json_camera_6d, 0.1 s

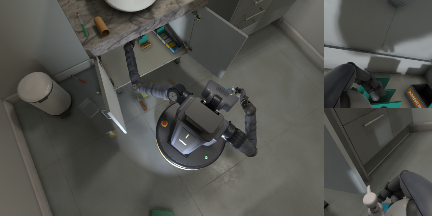R 527 -129 1402, -65 -29 70, 62 -74 27, 10, tips 15 29 124, 15 63 125, 6 45 63, -10 43 56, -22 42 51. L -186 -601 1559, 64 -28 71, 60 77 -23, 16, tips 15 -32 125, 23 -63 126, 7 -62 125, -10 -40 66, -22 -39 60. Base. Camera 1621, 1 -33 -94
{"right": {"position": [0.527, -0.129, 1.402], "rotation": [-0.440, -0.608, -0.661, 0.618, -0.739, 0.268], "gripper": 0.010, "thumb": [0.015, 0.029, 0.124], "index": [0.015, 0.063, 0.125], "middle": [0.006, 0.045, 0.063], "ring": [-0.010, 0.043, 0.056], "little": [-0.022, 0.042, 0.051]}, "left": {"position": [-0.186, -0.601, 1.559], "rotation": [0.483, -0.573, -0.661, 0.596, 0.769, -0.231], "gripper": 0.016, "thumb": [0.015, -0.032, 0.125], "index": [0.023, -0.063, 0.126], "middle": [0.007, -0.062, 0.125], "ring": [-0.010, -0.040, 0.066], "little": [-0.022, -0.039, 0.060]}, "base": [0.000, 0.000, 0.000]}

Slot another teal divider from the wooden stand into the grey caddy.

{"right": {"position": [0.528, -0.129, 1.402], "rotation": [-0.440, -0.608, -0.661, 0.618, -0.739, 0.268], "gripper": 0.000, "thumb": [0.017, 0.041, 0.121], "index": [0.017, 0.050, 0.122], "middle": [0.006, 0.045, 0.063], "ring": [-0.011, 0.043, 0.057], "little": [-0.021, 0.042, 0.051]}, "left": {"position": [-0.185, -0.604, 1.562], "rotation": [0.484, -0.574, -0.661, 0.596, 0.769, -0.231], "gripper": 0.016, "thumb": [0.015, -0.032, 0.125], "index": [0.023, -0.062, 0.126], "middle": [0.007, -0.062, 0.125], "ring": [-0.010, -0.040, 0.065], "little": [-0.021, -0.039, 0.060]}, "base": [0.000, 0.000, 0.000]}
